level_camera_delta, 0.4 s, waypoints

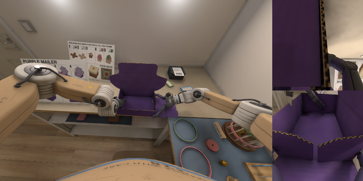R 109 543 344, -91 40 4, 4 0 100, 126, tips 0 -91 135, 0 83 139. L -115 523 370, 5 70 71, -100 1 6, 14, tips 0 14 145, 0 -17 146. Base. Head 0 49. Camera 1364, 0 75 66, 100 0 0

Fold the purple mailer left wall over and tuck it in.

R501500499500500500500t500513506i500481507 L494446497504497503497t500499500i500503499 B500500500
